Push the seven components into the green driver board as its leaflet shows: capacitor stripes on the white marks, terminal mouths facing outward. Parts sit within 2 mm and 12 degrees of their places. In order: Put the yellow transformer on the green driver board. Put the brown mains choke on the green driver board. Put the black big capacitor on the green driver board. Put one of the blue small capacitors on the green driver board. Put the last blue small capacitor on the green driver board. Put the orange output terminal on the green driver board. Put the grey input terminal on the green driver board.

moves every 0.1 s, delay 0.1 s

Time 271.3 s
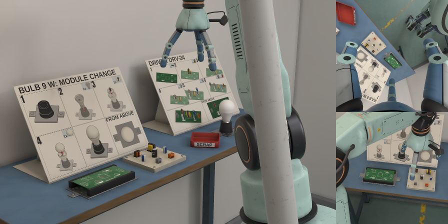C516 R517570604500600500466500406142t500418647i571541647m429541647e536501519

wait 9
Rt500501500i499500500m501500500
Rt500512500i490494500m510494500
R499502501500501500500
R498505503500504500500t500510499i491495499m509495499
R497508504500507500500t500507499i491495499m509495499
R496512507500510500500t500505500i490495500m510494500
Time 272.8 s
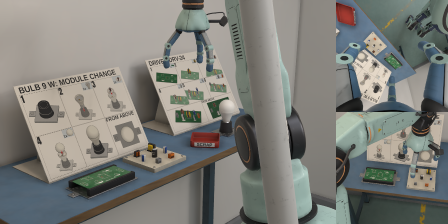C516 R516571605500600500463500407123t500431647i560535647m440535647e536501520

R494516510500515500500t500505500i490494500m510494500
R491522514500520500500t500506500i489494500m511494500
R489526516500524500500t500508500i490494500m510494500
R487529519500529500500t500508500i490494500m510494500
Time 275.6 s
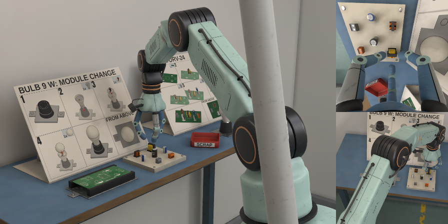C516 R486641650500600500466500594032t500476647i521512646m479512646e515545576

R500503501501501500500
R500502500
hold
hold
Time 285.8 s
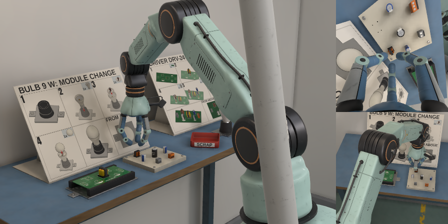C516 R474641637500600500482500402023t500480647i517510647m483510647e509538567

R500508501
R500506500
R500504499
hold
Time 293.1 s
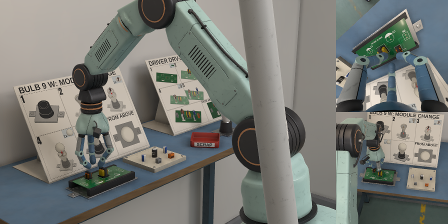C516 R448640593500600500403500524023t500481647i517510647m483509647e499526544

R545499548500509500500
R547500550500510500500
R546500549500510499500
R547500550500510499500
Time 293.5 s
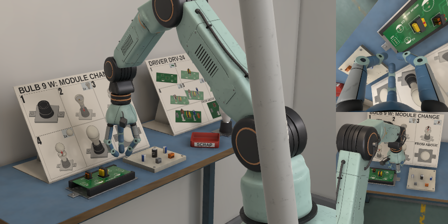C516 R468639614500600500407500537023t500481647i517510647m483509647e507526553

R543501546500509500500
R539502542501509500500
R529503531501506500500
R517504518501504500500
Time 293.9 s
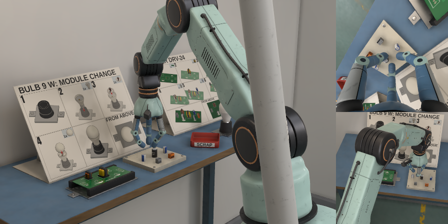C516 R486640633500600499413500550023t500481647i517510647m483509647e514531564

R507505509
R502505503
R500504500
R500503499
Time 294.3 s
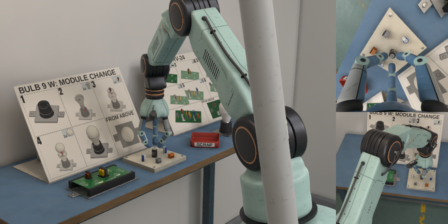C516 R489642637500600500414500552023t500481647i517510647m483509647e516533568

hold
hold
hold
R499504500
R499508501
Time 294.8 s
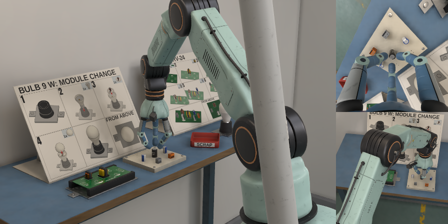C516 R489643636500600500414500552023t500481647i517510647m483509647e516533568

R500511501
R500511500
R500508500
R500505500t500505500i496498500m505497500
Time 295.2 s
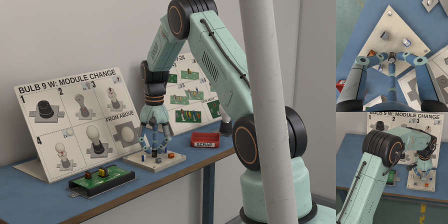C516 R489647637500600500414500552023t500481647i517510647m483509647e515536569

hold
Rt500505500i496497500m505497500
Rt500501500i498499500m501500500
Rt500503498i496497498m505497497
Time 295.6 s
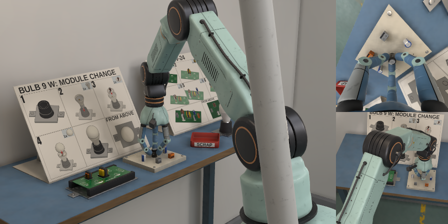C516 R489648637500600500414500552015t500485647i514508647m486507648e515536569

Rt500507496i492495495m509495494
Rt500509495i489494493m512493493
R500496500t500508496m511494494
R500491500
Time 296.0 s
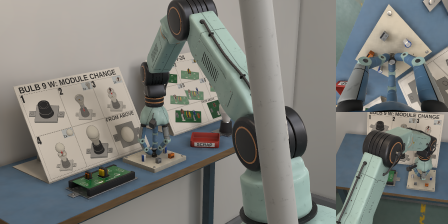C516 R489648637500600500414500552013t500486646i513508646m488507646e515536569

R500486500i490494495
R499482499500501500500
R496481494500505499500
R492483488500510499500
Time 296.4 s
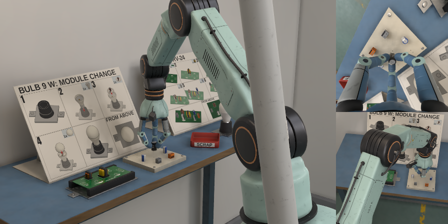C516 R488641636500600500415500553013t500486646i513507646m488507646e515533567

R483488476500520500500
R475492464500530500500
R469496455499536500500
R466499452499539500500
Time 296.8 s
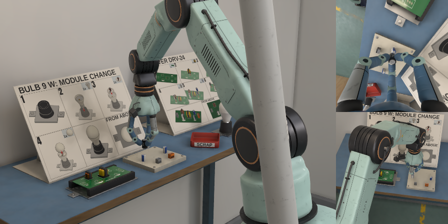C516 R480637624500600500439500579013t500486646i513507646m488507646e513527560

R465500451500541500500
R464500448500543500500
R465500449500542500500
R466500451500541501500
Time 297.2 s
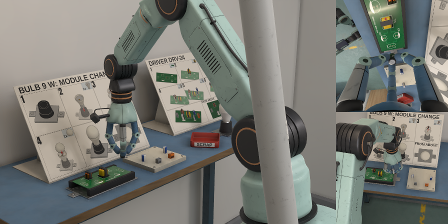C516 R465636602501600500495500600013t500486646i513507646m488507646e509522548

R469502456499538501500
R475504464499531500500
R482508476500521500500
R490510486500512501500
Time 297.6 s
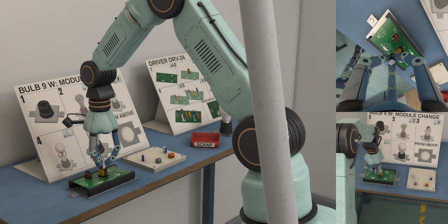C516 R452638584500600500545500589013t500486646i513507646m488507646e504520540

R496511494499506501500i489495495
R499511499
R500509501
R500506500
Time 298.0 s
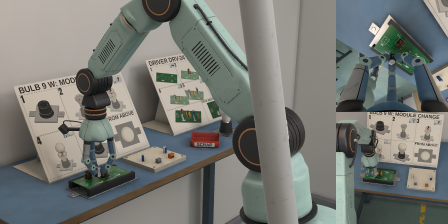C516 R451642581500600500552500585013t500486646i513508646m488507646e502522540

hold
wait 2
R500501500
R501502500
R501502500
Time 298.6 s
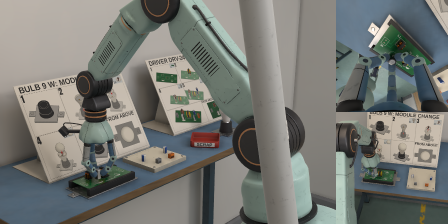C516 R451644581500600500552501585013t500486646i513508646m488507646e501523540

R501502500
R500503500
R500502500
R500502500
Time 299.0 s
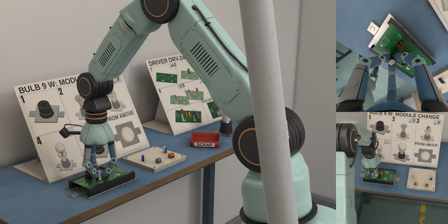C516 R451645581500600500552501585013t500486646i513508646m488507646e501523540

R500502500
R500502500
R500502500
R500502500
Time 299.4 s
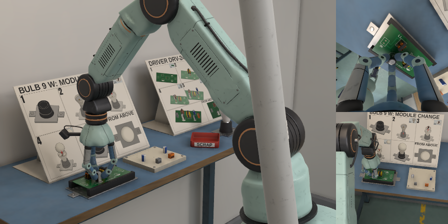C516 R451646581500600500552501585013t500486646i513508646m488507646e500523541

hold
hold
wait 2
Rt500506498i491495496m508495496
Rt500502499i497498498m503498498
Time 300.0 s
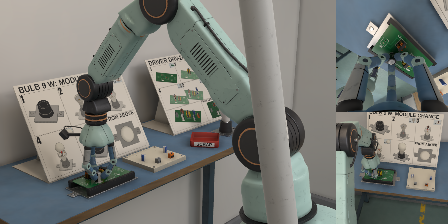C516 R451646581500600500552500585013t500486646i513508646m488507646e500524541

Rt500499500i501500500m499501500
Rt500497500i503502500m498502500
Rt500496500i503502500m497502500
hold
Rm497501500
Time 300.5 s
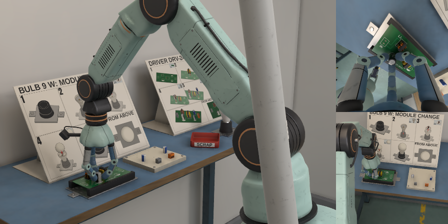C516 R451646581500600500552501585019t500483646i516509646m485508646e500524541

Rt500499500m498501500
Rt500499500i501500500
R500498500t500499500
R500495500
R500491500
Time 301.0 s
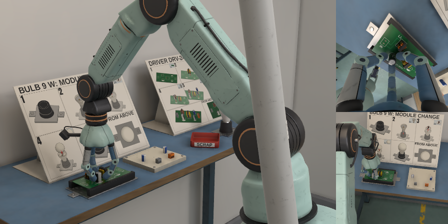C516 R451646581500600500552501585024t500480646i517510646m483510646e500524541

R501488501
R504487507500499500500
R510489514500497500500
R518493524500495500500
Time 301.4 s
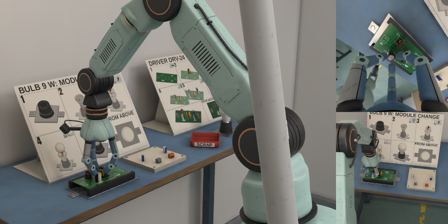C516 R452641582500600500551500586024t500480646i518510646m482510646e502522540

R525497535500493500500t500503500i497499500m503499500
R531499543500492500500t500503499i496498498m504498498
R535500549500491500500t500502500i498499500m502499500
R536500550500490500500t500502499i498499499m503499499
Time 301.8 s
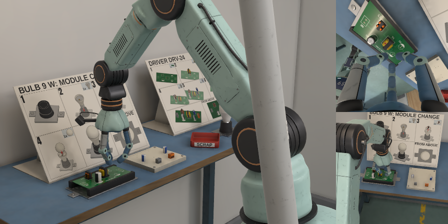C516 R462639597499600499543501590020t500482646i515509646m485509646e507522545

R537500551501490499500t500500501i500500501m500500501
R538501552501490499500t500502499i498499499m502499499
R536500551500490500500t500499501i501500501m499500501
R535500549501490500500
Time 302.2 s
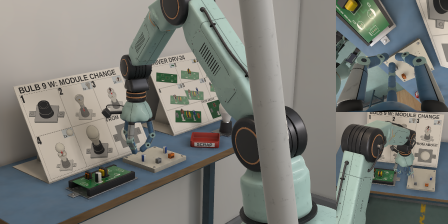C516 R478639619500600499529501596017t500483646i514508646m486508646e512526557

R534500547501491500500t500499501
R530501540501492499500
R523503532501494499500
R516505522501496500500
